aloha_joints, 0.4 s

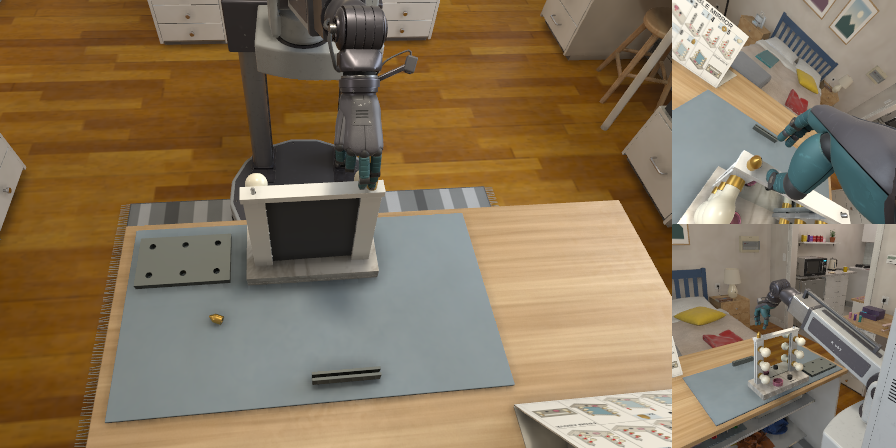R joints -10 111 72 -5 -73 11, 653 108 352, 3 3 -100, 100 -1 3, 44, tips 15 18 121, 24 77 123, 7 77 123, -8 31 78, -18 32 70. Torso joints 638. Base. Camera 1184 1 973, -56 7 -83, 5 100 5
[-0.170, 1.936, 0.072, -0.090, -1.278, 0.184, 0.47, 0.015, 0.018, 0.121, 0.024, 0.077, 0.123, 0.007, 0.077, 0.123, -0.008, 0.031, 0.078, -0.018, 0.032, 0.070, 0.638, 0.000, 0.000, 0.000]

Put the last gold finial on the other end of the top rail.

[-0.159, 1.934, 0.073, -0.078, -1.274, 0.190, 0.48, 0.015, 0.018, 0.122, 0.024, 0.078, 0.123, 0.007, 0.077, 0.123, -0.008, 0.031, 0.077, -0.018, 0.032, 0.071, 0.638, 0.000, 0.000, 0.000]
